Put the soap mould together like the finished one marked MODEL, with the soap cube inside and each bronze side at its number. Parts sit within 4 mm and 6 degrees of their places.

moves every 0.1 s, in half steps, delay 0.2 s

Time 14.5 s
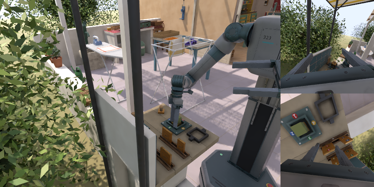C529 R545673454493597478499478403070e588641542 L582567390408512538533470589128e683633357

R461490380496566461500e434458392
R461490380498566462500e457468376
R461490380500564463500
R466492388503558465500
R468492400504552468500
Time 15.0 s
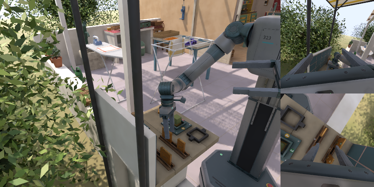C529 R536671428509596475447483417070e571632518 L582567390408512538533470589128e683633357

R476494423505542475500
R483496445503530483500
R492500468502518492500
hold
hold
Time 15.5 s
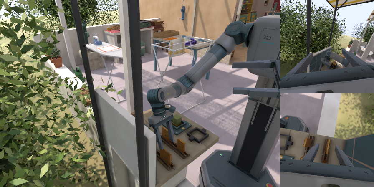C529 R529670410521594473421500439070e568625494 L582567390408512538533470589128e683633357

hold
hold
hold
R501500503
hold
hold
R501500503
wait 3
R499520502500500500464
